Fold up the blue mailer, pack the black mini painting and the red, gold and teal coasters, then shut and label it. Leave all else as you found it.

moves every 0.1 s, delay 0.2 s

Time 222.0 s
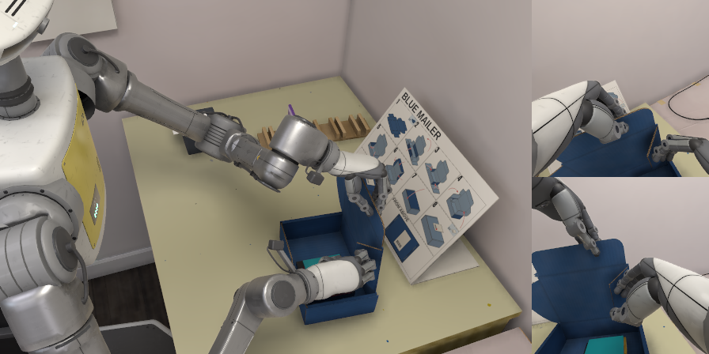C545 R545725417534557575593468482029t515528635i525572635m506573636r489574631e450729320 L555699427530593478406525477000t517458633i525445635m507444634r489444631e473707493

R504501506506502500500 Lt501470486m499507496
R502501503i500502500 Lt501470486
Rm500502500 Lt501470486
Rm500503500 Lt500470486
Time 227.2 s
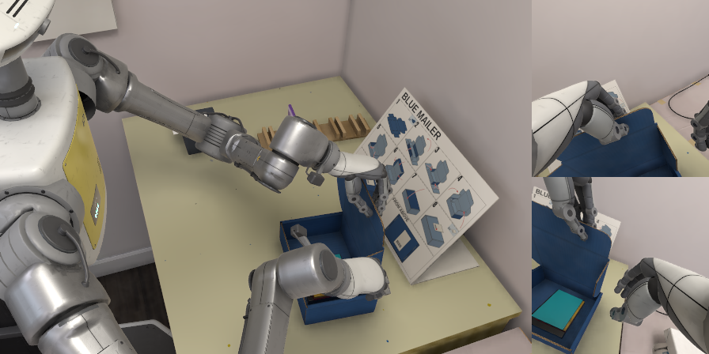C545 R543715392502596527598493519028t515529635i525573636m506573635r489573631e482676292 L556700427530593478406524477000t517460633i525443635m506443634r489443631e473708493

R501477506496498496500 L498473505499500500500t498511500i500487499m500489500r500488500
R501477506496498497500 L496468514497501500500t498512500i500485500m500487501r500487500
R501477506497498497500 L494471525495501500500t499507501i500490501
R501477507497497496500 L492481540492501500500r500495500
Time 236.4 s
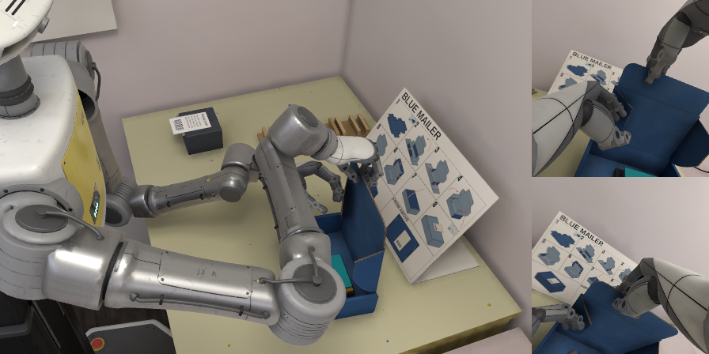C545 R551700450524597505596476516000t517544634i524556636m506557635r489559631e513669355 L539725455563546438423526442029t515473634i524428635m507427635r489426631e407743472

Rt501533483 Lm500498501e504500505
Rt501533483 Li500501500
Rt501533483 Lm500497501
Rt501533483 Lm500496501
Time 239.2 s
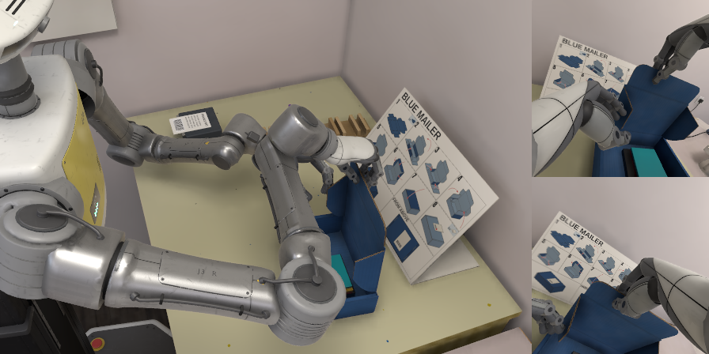C545 R551700450524597505596476516000t517544634i524556635m506557635r489558631e513669355 L530724466533552421406510467031t515473634i525426636m507426635r489426631e410727527

Rt498533483 L498498510500504502500
Rt498533484
Rt498533484
Rt498533484 L500499499
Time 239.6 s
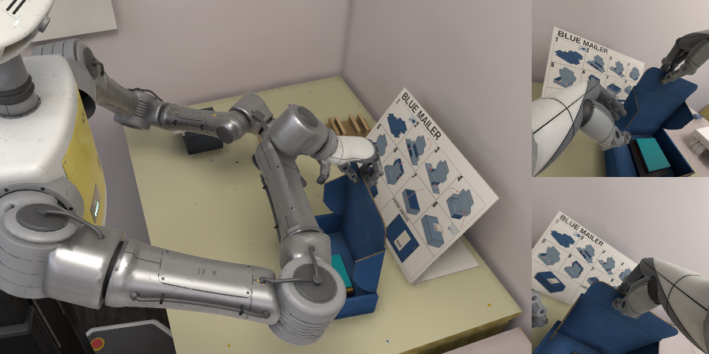C545 R551700450524597505596476516000t517544634i523556635m506557635r489559631e513669355 L529724473523553418403504476030t515473634i525427636m507426635r489426631e411719538

Rt498533484
Rt497533484
Rt497533483
Rt497533483
Rt497533483 L500500500
Rt497533484
Rt497533484
Rt497533484i498481491
Rt497533484 Lt500501500i500499500m500499500r500499500
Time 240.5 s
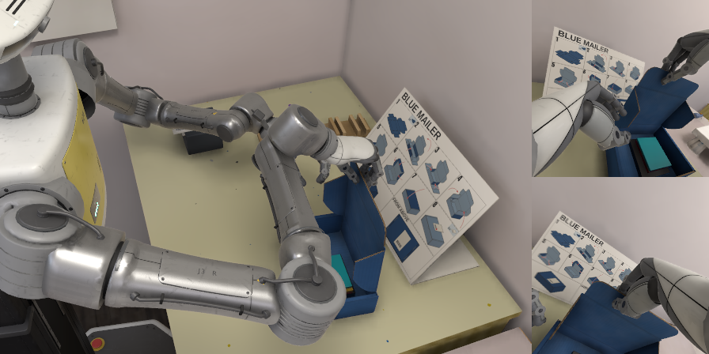C545 R551700450524597505596476516000t517544634i522556635m506557635r489559631e513669355 L529724473523553418403504476030t515473634i525427636m507426635r489426631e411719538

Rt496533483 L499500499501502499500t499504500i500495500m500495500r500495500
Rt496533483i496483492 L499502500503505497500t499507500i500492500m500492500r500492500
Rt496533483 L499504502505508493500t498510500i500489500m500490500r500490500
Rt496533484i496482492 L499505503506511491500t498511500i500489500m500489500r500489500
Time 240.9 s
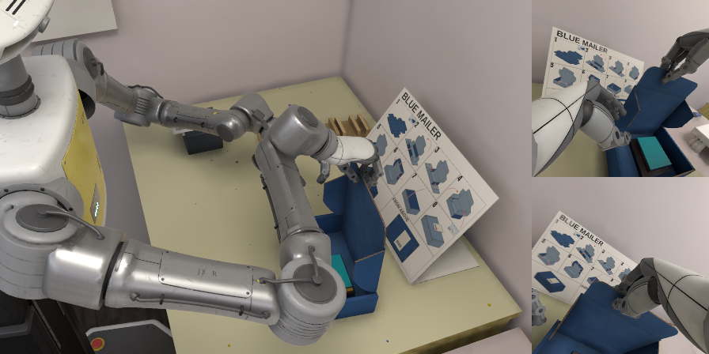C545 R551700450524597505596476516000t517544634i525556635m506557635r489559631e513669355 L529724473521554418402506479038t514476634i525422636m507422635r489421631e411717540

Rt496532484i499480490 L498506503507514489500
Rt496532484i500479490 L498507504508515489500
Rt496532484i497481491 L498507504508515489500
Rt496533484i496483492 L498506505508514489500
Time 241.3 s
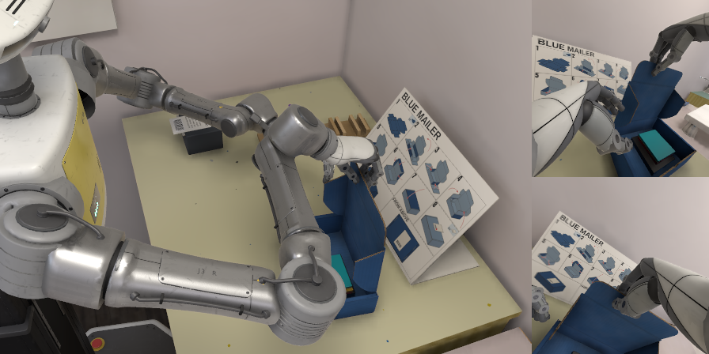C545 R551700450524597505596476516000t517544634i525556635m506557635r489559631e513669355 L528727475514559421402522498059t512487634i525412636m507411635r489411631e415705550

Rt496533484 L498507506508514488500e524455521
Rt496533484i494484493 L498507505508514489500e516481507
Rt496533484 L498506503508515489500e508506495
Rt496533484i495483492 L497505502508515489500
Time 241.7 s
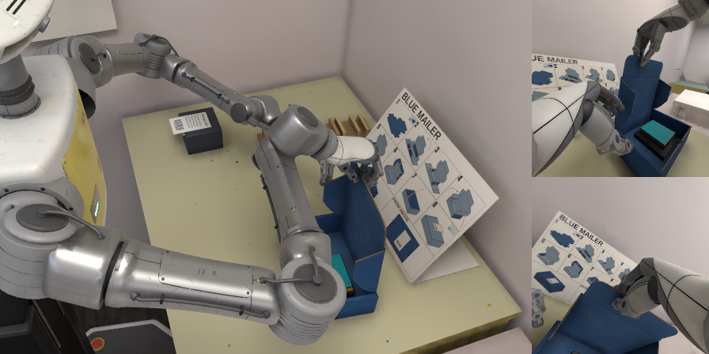C545 R551700450524597505596476516000t517544634i526556635m506557635r489559631e513669355 L527731478510566425409537521059t512487634i525412636m507411635r489411631e423690558

Rt496532484i499479490 L497505503508515488500
Rt495532484i500479489 L497506503508515488500
Rt495533483 L498507503508515489500
Rt495533483i497482491 L498507503508515489500
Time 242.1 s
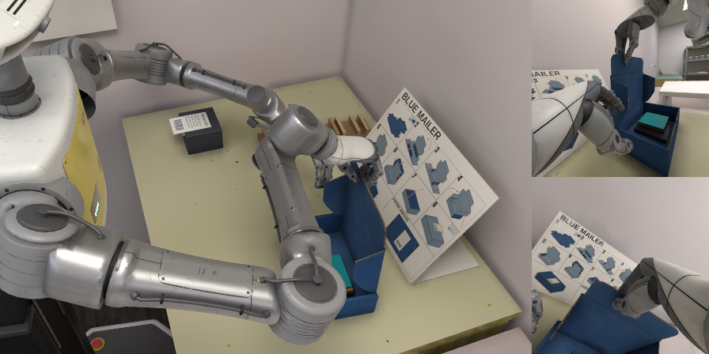C545 R551700450524597505596476516000t517544634i524556635m506557635r489559631e513669355 L526734479506572431423548543059t512487634i525411636m507411635r489411631e423697554

Rt495533484i495484493 L498507503508515489500
Rt495533484 L498507503509515488500
Rt495532484i496483492 L497507503509514488500
Rt495532484i498480490 L497507503508514489500
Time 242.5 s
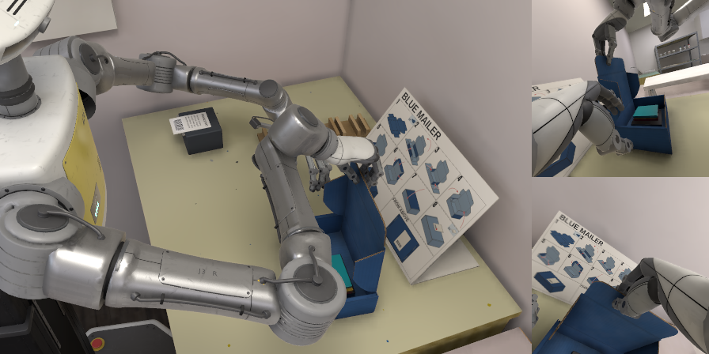C545 R551700450524597505596476516000t517544634i522557636m506557635r489559631e513669355 L525738481505579439444553564059t512487634i525411636m507411635r489411631e427701550

Rt495532484i499479490 L497507503508515489500
Rt494532483i500479489 L498507502508515489500
Rt494532484i497483492 L498507500508513490500
Rt494533484i496485493 L498509497507511491500
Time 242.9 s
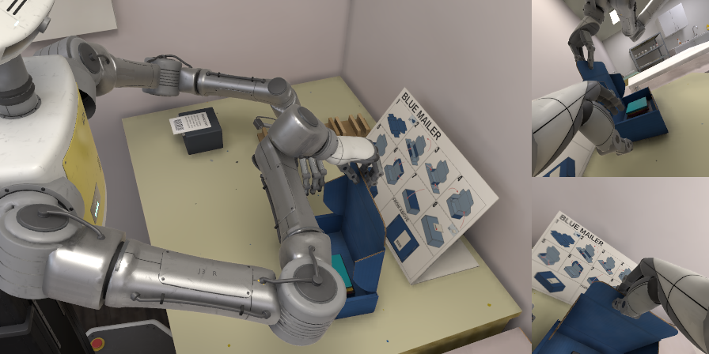C545 R551700450524597505596476516000t517544634i526556635m506557635r489559631e513669355 L524741483507584446465553577059t512487634i525411636m507411635r489411631e430701549

Rt494533484i496484493 L500510490505508494500
Rt494533484i497483492 L502512483503505497500e512504491
Rt494533484i495484493 L504513481e511506490
Rt494532484i498481490 L503513482e508508489
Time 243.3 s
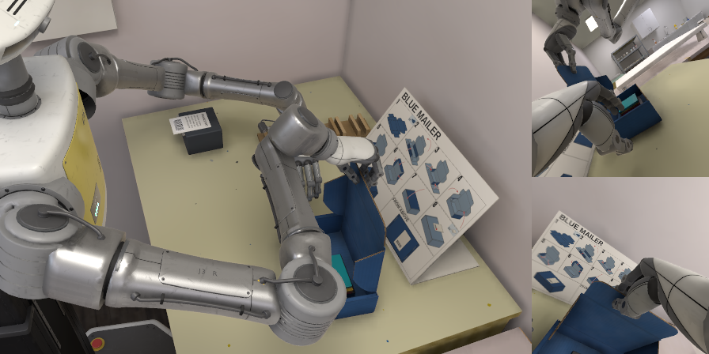C545 R551700450524597505596476516000t517544634i524556636m506557635r489558631e513669355 L524745481509587452482549585059t512487634i525411636m507411635r489411631e434702546

Rt494532484i501478489 L502512488e506507491
Rt494532484i499480490 L500511493
Rt493532484i496484493 L500506497
Rt493532484
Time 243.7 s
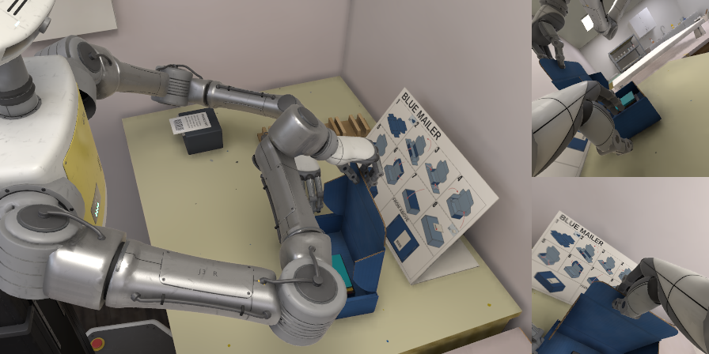C545 R551700450524597505596476516000t517543634i525556635m506557635r489558631e513669355 L526751475509588452483548586059t512487634i525411636m507411635r489411631e437705542

R499504500501500500500t493532484i497483492
R499504499t493532484i500478489
Rt493532484 Lm500501500
R499504499500501499500t493532484i500479490
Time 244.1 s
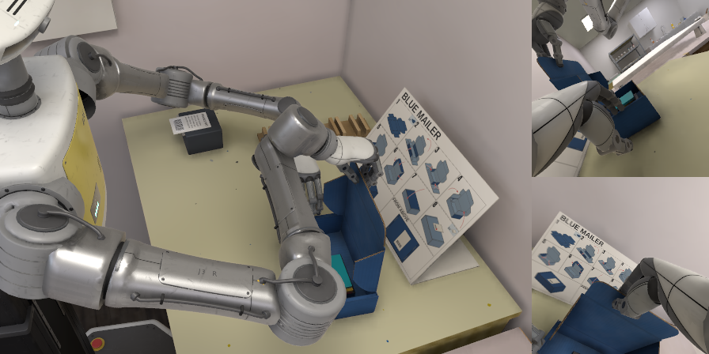C545 R551700451524597505596476517000t517543634i519556635m506557635r489558631e513670355 L526751475509587452483549586060t512487634i525411636m507410635r489411631e437706542

R499504500500501496500t493532484i497483492 L500503499500500500500
R498503500501500493500t493532484i497484493 L500506499m499501501
R497503499503500488500t492532484i496486493e498506496 Lm499502501
R497503499504500484500t493533484i494490496 L499505499
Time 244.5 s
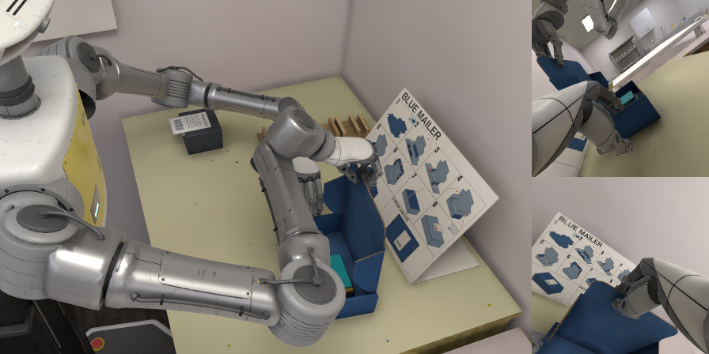C545 R551700450529596505594470516000t517543634i529555635m506557635r489558631e513671355 L526752475509587451484550585060t512487634i525411636m507410634r489411631e437706541

R496502499504499482500t493533484i495488495 Lm499503501
R495502499504499480500t492532484i496483492 Li499501499m499504501
R494502499505500480500t492531485r499493497
R493502499505500480500t492531484e496512501 Lm499505501
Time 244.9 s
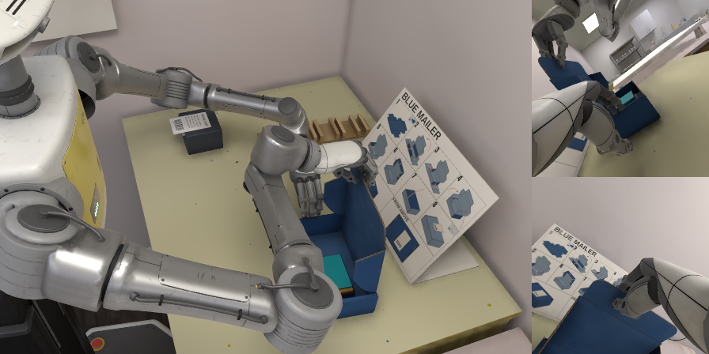C545 R551700450552585510584448515000t518544633i525557636m506558635r489560631e512675353 L526752475510586451484550585061t512487634i525411636m507409635r489411631e437706541

R493502498505500479500t492532484i499478489r500493497e496510501
R492503497505500479500t492532484e495512502 Lm499506501
R492503497505501479500t493533484i499479490e495513504 Lm499506502
R492504498505500479500t493533484i497484493e495513506 Lm499507502
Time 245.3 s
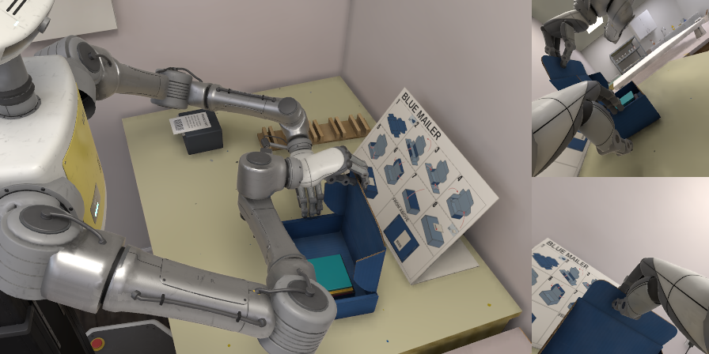C545 R548701450573567514566426512000t517543634i524556635m506557635r489559631e510679353 L526752475510586451484550585061t512487634i524412635m507409635r489411631e437706541

R492505498505500479500t493533484i496486494e495513507
R492506498505500479500t493533484 Lm499507501
R492508498504500481500t493533484i496485493e491519507
R491509498503500484500t493533484i497483492e488524504 Lm499507500
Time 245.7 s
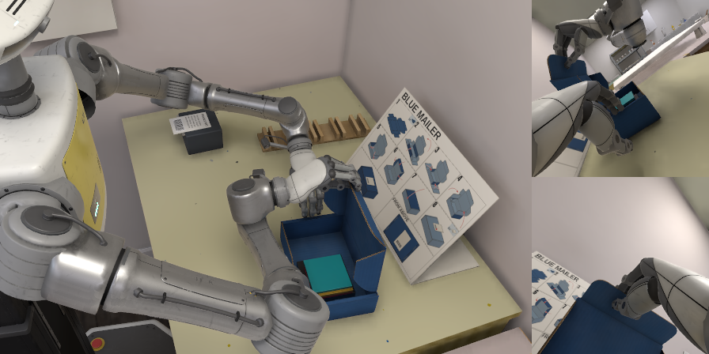C545 R546702449588543518543410506000t517543634i525557636m506557635r489559631e508685355 L526752475510586450484551585060t512487634i524412635m507410636r489411631e437706541

R491510498503500488500t493532484e488523502
R492512498502500493500t493532485i495486494e489520502 Lm499507500
R494513499t493533484i493492496e490517500 Lm499507500
R495513499t493532485i493490496e490515499
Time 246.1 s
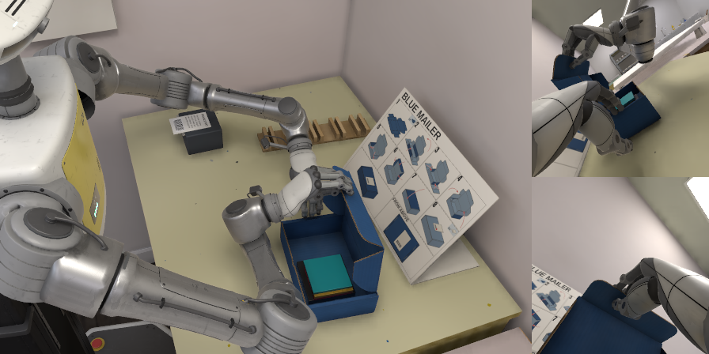C545 R542705448594527519527404502000t517543633i530555635m506557635r489559631e503694355 L526752475510586451484550585060t512487634i524412635m506411636r489411631e437706541

R497512499500500499500t492530485i495483492m499488494 L500506499
R498510499t492529486i495481492
R500508500t492529486r500493497
Rt492530485i493485493 Lm500508500
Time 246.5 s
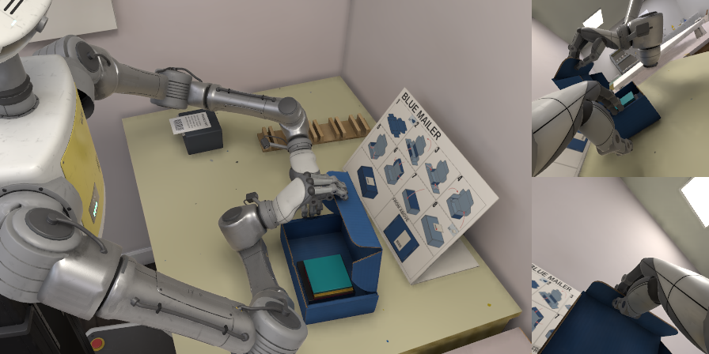C545 R540709448595525519525403503000t518544633i529557636m505558635r489559631e500698355 L526752475510586450484550585060t512487634i524412635m506410635r489411631e437706541

Rt493533483i492489495m501490495r500496498
Rt493533483i493487494
Rt497524490i497488495m500492496r500497499
R500503499499500501500t497508497i500495498m499496498r500498499
